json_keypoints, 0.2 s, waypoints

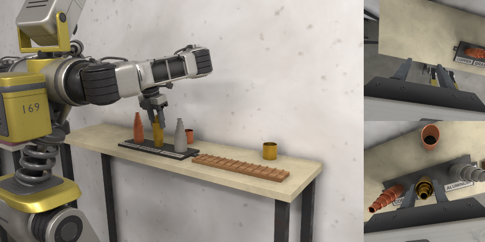R 450 -36 97, 21 -2 -98, -10 -99 0, 41. L 389 304 192, 17 0 -98, -2 -100 0, 62. Base. Camera -481 -879 393, 77 60 -22, 61 -79 -4
{"right": {"points": [425.3, -33.1, 213.9, 453.1, -5.8, 96.4, 446.9, -66.0, 96.6]}, "left": {"points": [368.5, 304.5, 310.3, 388.6, 263.2, 192.1, 390.3, 345.5, 192.3]}, "base": [0.0, 0.0, 0.000]}

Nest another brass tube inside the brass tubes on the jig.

{"right": {"points": [425.2, -33.2, 192.9, 451.0, -25.6, 75.5, 448.9, -46.2, 75.5]}, "left": {"points": [368.7, 304.5, 310.4, 388.8, 263.3, 192.2, 390.4, 345.6, 192.4]}}
